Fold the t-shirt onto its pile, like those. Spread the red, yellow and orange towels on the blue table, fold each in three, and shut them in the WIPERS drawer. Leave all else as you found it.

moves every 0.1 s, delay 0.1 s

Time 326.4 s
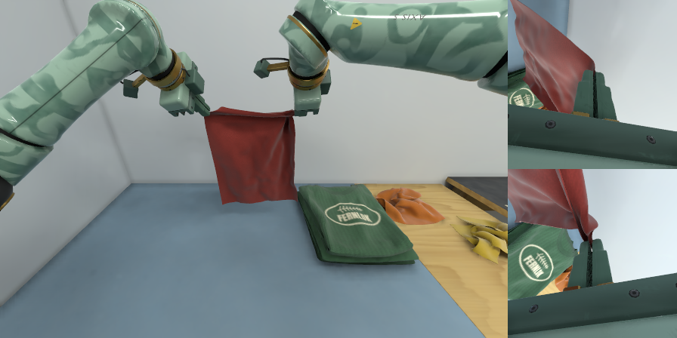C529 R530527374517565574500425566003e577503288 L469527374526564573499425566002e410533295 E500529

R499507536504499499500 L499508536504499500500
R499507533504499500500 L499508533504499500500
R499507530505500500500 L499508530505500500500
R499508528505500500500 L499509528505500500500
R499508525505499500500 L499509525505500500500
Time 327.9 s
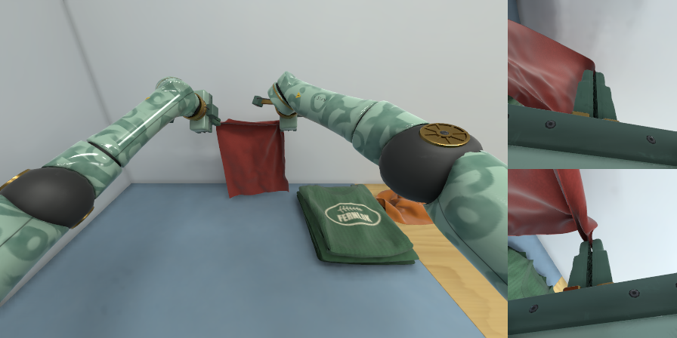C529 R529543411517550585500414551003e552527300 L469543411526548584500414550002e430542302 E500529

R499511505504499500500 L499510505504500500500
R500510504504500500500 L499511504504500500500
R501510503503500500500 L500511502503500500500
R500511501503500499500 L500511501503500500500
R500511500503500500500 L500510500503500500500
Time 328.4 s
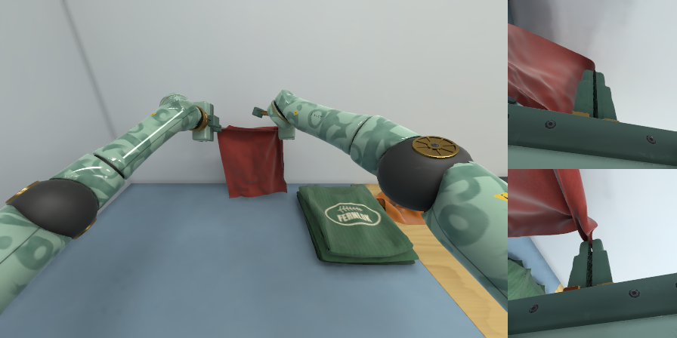C529 R528549414516544588500411545003e553531301 L469549413526543586500411545002e429547302 E500529

R500512495501500500500 L500511495500500500500
R500513489497500500500 L500511490497500500500
R501513481495500500500 L499512482495500500500
R501513475494500500500 L500513474494500500500
R501514470493500500500 L500513470494500500500
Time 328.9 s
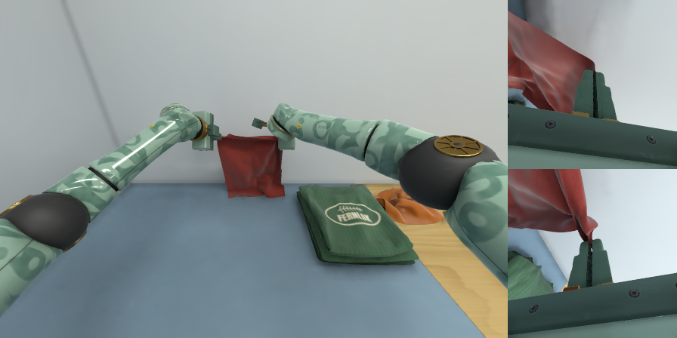C529 R528556408517547587500412547003e561531302 L468556408526546585500412548002e424553301 E500529

R501515468493501500500 L500514469494500500500
R501516470493501500500 L499515470494500500500
R500517473493500500500e515498498 L499516473494500500500
R500517475494500500500e514500498 L500517476494500500500
R501518477494501500500 L500517477494500500500
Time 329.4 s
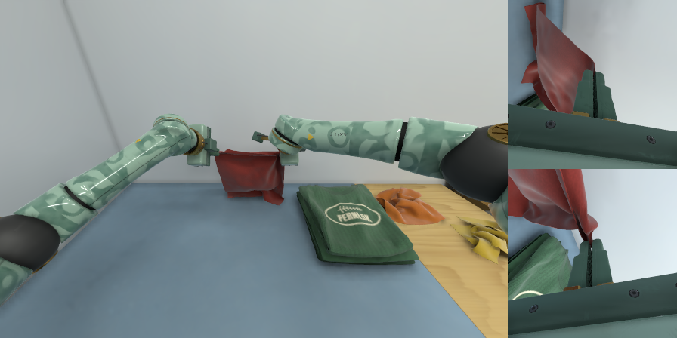C529 R528565393516556581499418557003e572526300 L469565392526555580499418557002e413559297 E500529

R501517478494501500500 L500517477494500500500
R500518478494500500500 L500518478494500500500
R500519478494500500500 L500519479494500500500e489503494
R501520478494500500500 L500519479494501500500
R501520479494500500500 L499519479494501500500
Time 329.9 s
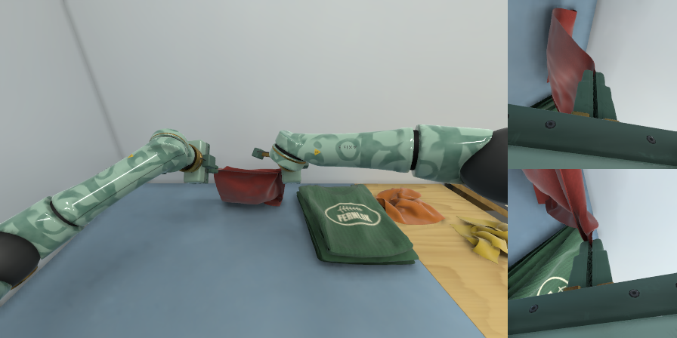C529 R529575381517564575500424565003e578527299 L469575381526563574499424565002e406563293 E500529

R500520479494500500500 L500520479494500500500
R500520479494500500500 L500520479494500501500
R500520479494501500500 L500520479494500501500
R500520479494500500500 L499519479494500500500
R500520479494500500500 L500519479494500500500
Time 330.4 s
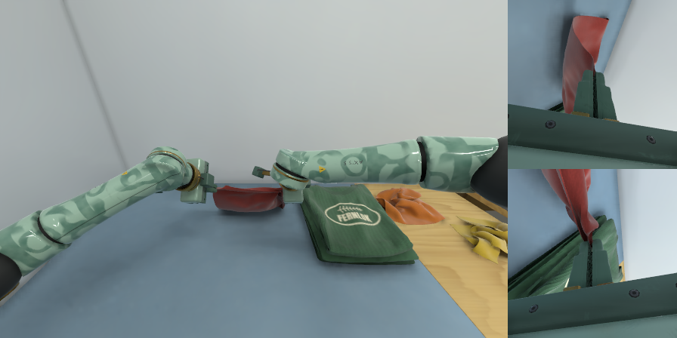C529 R529586370517572568500431573003e581528299 L469586370526570567500431573002e401567289 E500529

R500520479494500500500 L500520479494499501500
R500520479494500500500 L500520480494499501500
R501519479494500501500 L500520480494499501500
R501520479494500501500 L500520479494500501500
R500520479494499500500 L500519479494500502500
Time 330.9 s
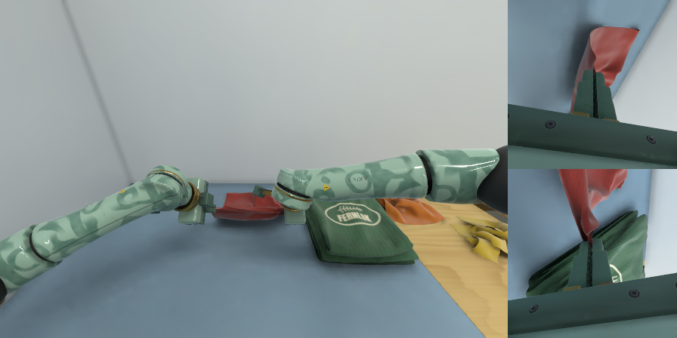C529 R529597359516579560500439580003e584531299 L469597358524577559499439579002e398570286 E500529

R499520480494499500500 L500520480494499501500
R500520480494500501500 L500520480494499501500
R500520479494500501500 L501520479494499501500
R500519479494499501500 L501519479494499501500
R500519479494499500500 L500519479494500501500
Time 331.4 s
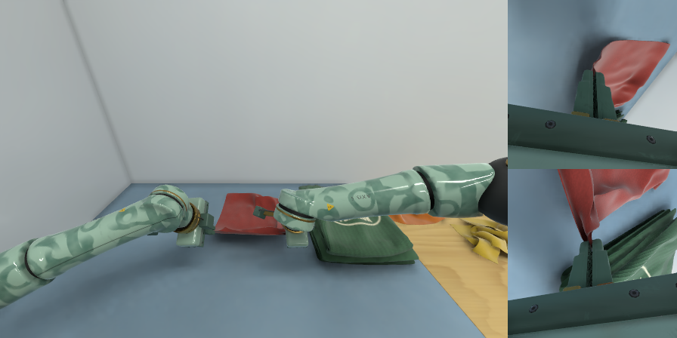C529 R529608348514585551500448586003e585536299 L469608348522583551499448586002e396573283 E500529

R500520478494499501500 L500520479493500502500
R499519479493500502500 L501519479493499502500
R499517480493500502500 L501516480494499502500
R500515482494499501500 L501515482494499502500
R500511485495499501500 L500512486495499502500
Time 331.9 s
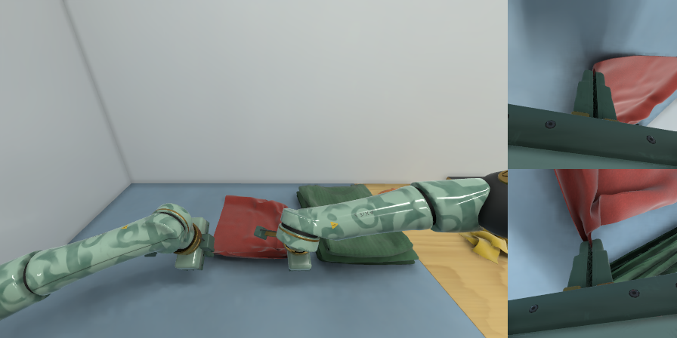C529 R528618337512590541500458591003e587541299 L469618337519589541499458591002e395576281 E500529

R500508489496499501500 L501508490496500501500
R500504495498500501500 L501504494
R500501498
hold
hold
hold
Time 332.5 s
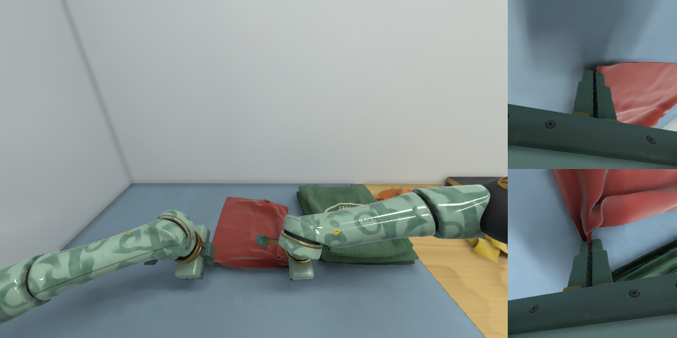C529 R529621334510592537500462593003e589543299 L469622333517591537500462593002e396577281 E500529

E500508
E500530
E500554
E500567
E500557
hold
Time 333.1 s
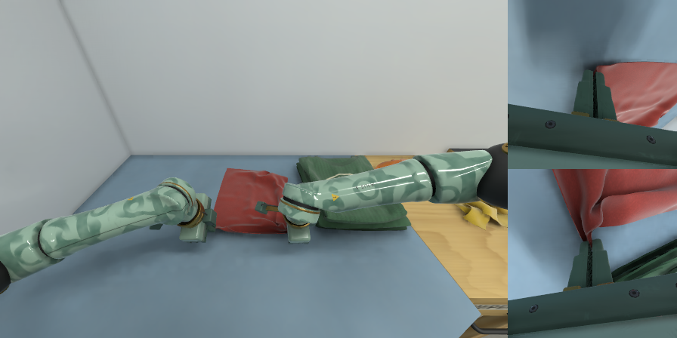C539 R529618335510592537500462593003e589540299 L470618334517591537500462593002e396573282 E500539

hold
hold
hold
hold
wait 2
R500500499500500500521 L500499499500500500522
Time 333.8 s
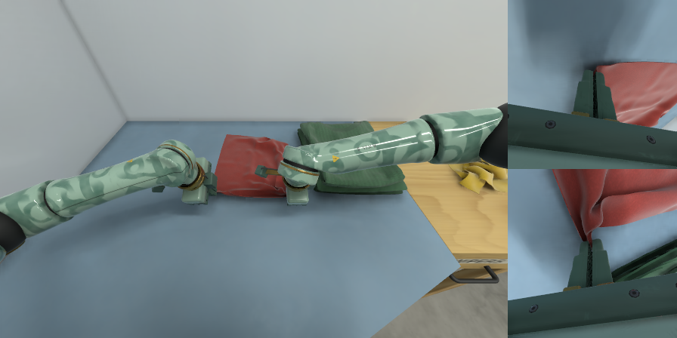C546 R529615336510592537500462593003e589537300 L470615336518591537500462593002e396571284 E500546

hold
hold
R500499500 L500500500
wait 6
R500499499
hold
hold
R500500499
hold
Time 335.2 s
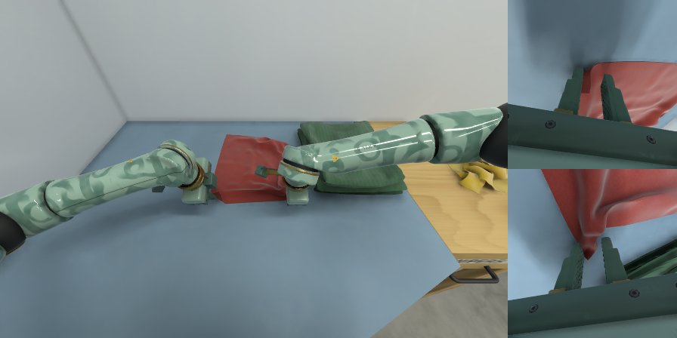C546 R529615335510592537500462593024e589537300 L470615336518591537500462593024e396571284 E500546

R500499499 L500498499
R500493498499500500500 L499493498499499501500
R501487496498499501500 L499487496
R502480494498499502500 L499480493498499502500
R503475492497499503500 L497474492497499503500
R505470489496499503500 L495469489495499504500
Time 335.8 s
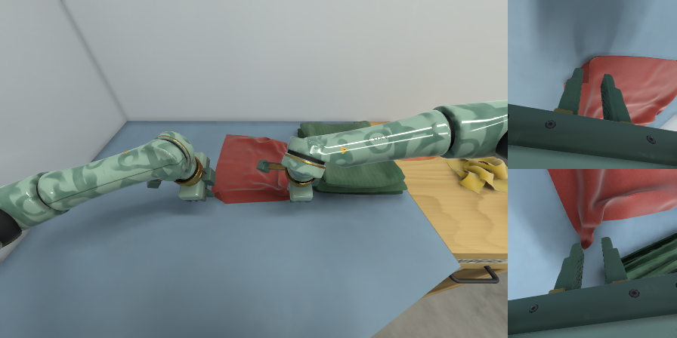C546 R529609333508593535500465594024e591534299 L469609333515592535500464593024e396567285 E500546

R508468487495500503500 L493467487494499505500
R510467486494500503500 L492467485494498506500
R511469485494499502500 L490468485494498506500
R512471485494499502500 L489470485494499505500
R512475486494500502500 L489474486494499505500
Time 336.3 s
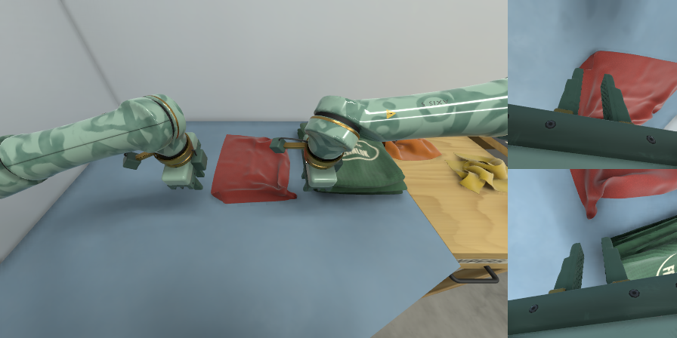C546 R534592326503596526499474596024e600525293 L465592326505596526500473596024e395553289 E500546

R511481489496500502500 L491481488496499504500
R508487492497500501500 L493486492497499503500
R504493495 L496493495
R501497498499500500500
hold
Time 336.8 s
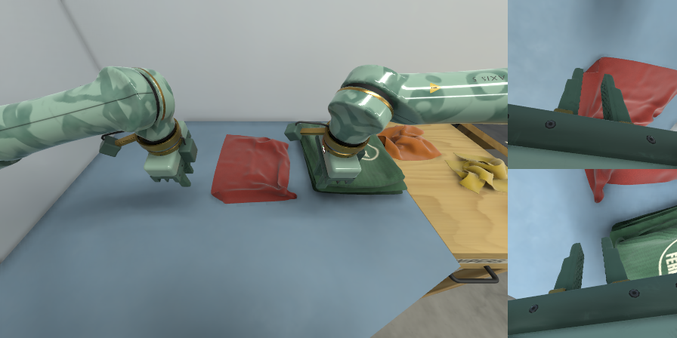C546 R538584322500598521500479598024e607521288 L461584322500598521500479598024e394543289 E500546

hold
hold
R496504503499500500476 L504503503499500500476
R491510508498500500500 L508509508497500500500
R486516513496500500500 L512516512496500500500
R482521515495500500500 L515521514495500500500
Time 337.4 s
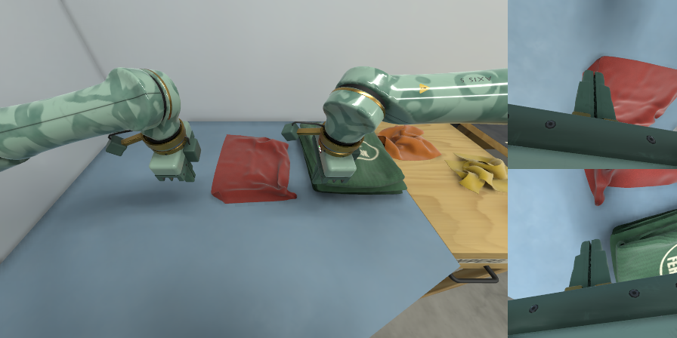C546 R537586324500598519500481598000e604522290 L463586324500598519500481598000e396544291 E500546

R481525516495500500500 L516526515494500500500
R481529516494500500500 L516530515494500500500
R482532514494500500500 L514533514494500500500
R484533513495500500500 L512534513494500500500
R488532510496500500500 L509532510495500500500
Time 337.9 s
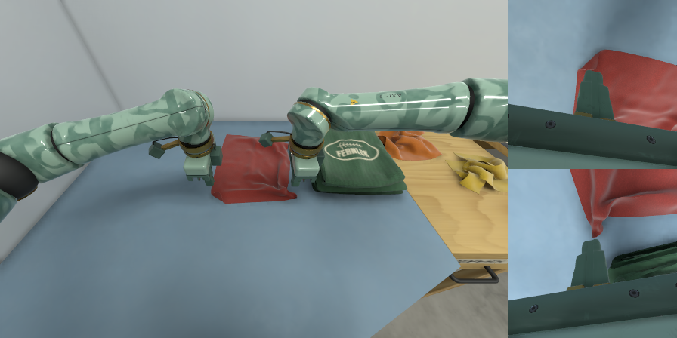C546 R527601332501600507500493600000e591531299 L471601332500600507500493600000e407553296 E500546

R491530508496500501500 L507530507496500500500e514522501
R494524505497500501500 L505524504498500500500
R496517503 L503518503499500500500
R498509501 L501509501
R499502500500500500500
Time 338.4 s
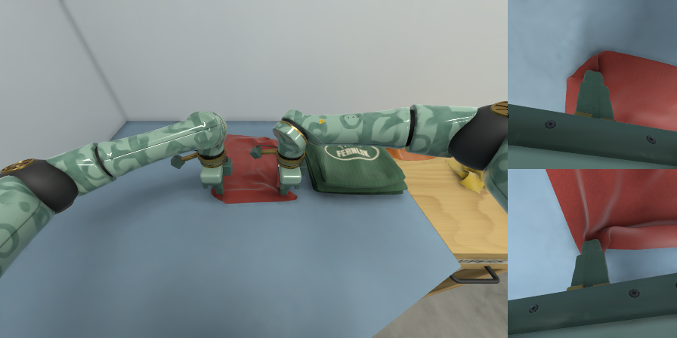C546 R522615336500600500500500600000e583540302 L474615336499600500500500600000e414562297 E500546

hold
hold
hold
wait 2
R500500499 L500500500
R500501499 L500501500
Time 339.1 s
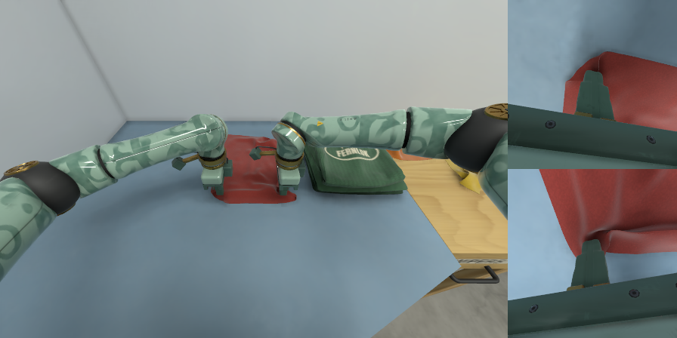C546 R522616336500600500500500600000e583541302 L474616336499600500500500600000e414562297 E500546

L500502499
R500501500 L500502499
R500501500
R500502499 L500501500
L500501500
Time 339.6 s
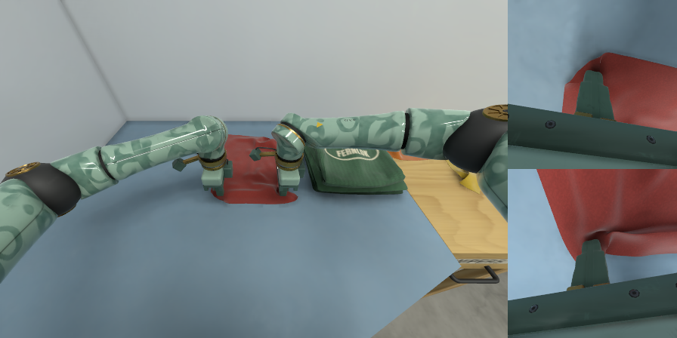C546 R522617336500600500500500600000e583541302 L474617336500600500500500600000e414563297 E500546

R500501499 L500501499
R500501500 L500501499
L500502500
L500501500
hold
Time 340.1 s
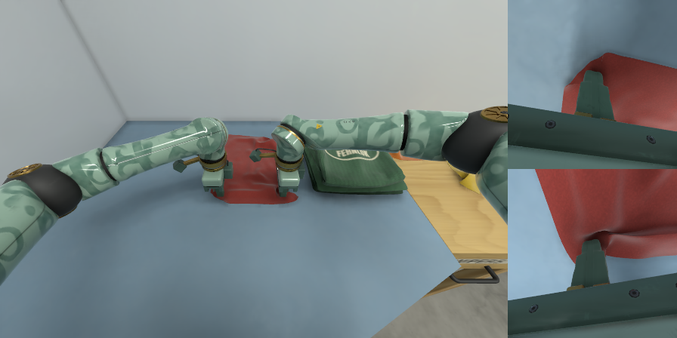C546 R522617336500600500500500600000e583542303 L474618336500600500500500600000e414564297 E500546

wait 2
R501500498 L499500498
R502501495 L497500495
R504501491 L495501491
R505500487 L493502487
R506501484 L492502485
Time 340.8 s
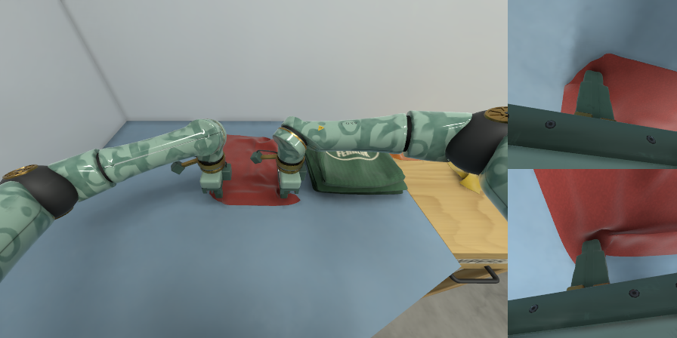C546 R523618334500600500500500600000e584542302 L473618334500600500500500600000e413564296 E500546

R507501483 L491502483
R507501482 L492502481
R506501481 L494501481
R505501480 L495501481
R505501480 L495502480
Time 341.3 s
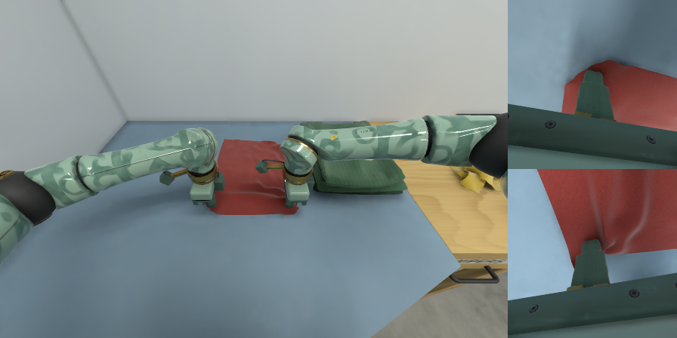C546 R526618326500600501500499600000e590541300 L470618325500600501500499600000e406564293 E500546

R505501479 L496502480
R505501479 L496501480
R504501480 L497502480
R504501479 L497502480
R503501479 L497501480
